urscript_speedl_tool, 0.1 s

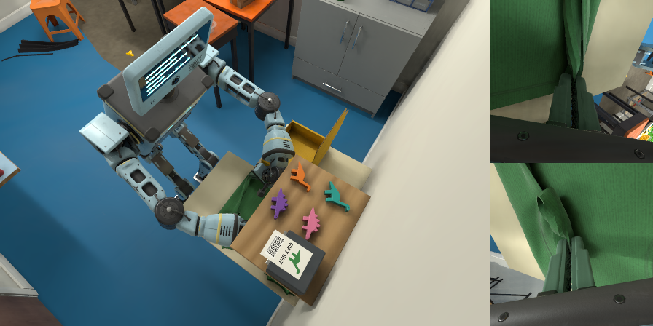R -85 1149 301, -46 82 34, 66 57 -48, 4. L -2 1149 534, -52 77 38, -61 -64 46, 4. Base. Camera 1936, -3 89 46, 100 3 0

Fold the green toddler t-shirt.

speedl(in_tool([0.002, -0.006, -0.006, 0.00, 0.00, 0.00]), a=5) # right
rq_move(214) # right
speedl(in_tool([0.001, 0.006, -0.007, -0.08, -0.02, -0.01]), a=5) # left
rq_move(212) # left
set_base([0.000, 0.000, 0.00])
